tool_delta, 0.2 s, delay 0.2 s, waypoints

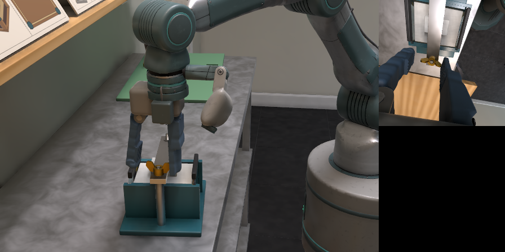R -42 438 811, 1 100 1, 98 -1 -22, 58. Base. Camera 574, -1 41 91, 100 2 0

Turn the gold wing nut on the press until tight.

R500498503500500500460 B500499500
